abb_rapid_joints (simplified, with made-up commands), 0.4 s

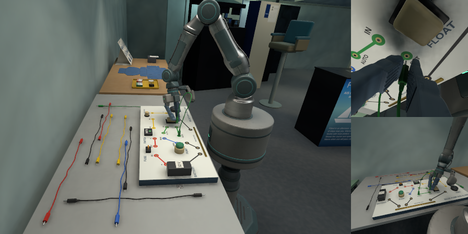R joints -3 29 131 31 41 -153, 359 100 73, -29 32 -90, -77 -64 2, 11. Torso joints 192. Base. Camera 164 1193 629, 17 -88 -44, -97 -22 7
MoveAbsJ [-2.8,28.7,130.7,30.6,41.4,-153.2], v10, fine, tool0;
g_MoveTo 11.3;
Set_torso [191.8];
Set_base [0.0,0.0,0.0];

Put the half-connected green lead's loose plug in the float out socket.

MoveAbsJ [-2.9,29.6,130.4,30.2,41.4,-152.8], v20, fine, tool0;
g_MoveTo 8.6;
